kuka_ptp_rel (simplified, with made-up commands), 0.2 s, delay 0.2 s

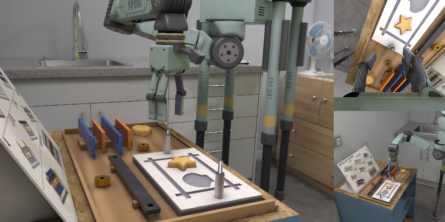R joints 45 106 -82 108 -72 92 -22, 678 91 922, 1 1 -100, 100 -6 1, 66. Torso joints 618. Base. Camera 1311 523 1095, -80 -56 -22, -57 82 2

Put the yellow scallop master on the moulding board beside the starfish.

PTP_REL {A1 8.15, A2 -0.52, A3 1.74, A4 5.69, A5 0.51, A6 -0.17, A7 1.32}
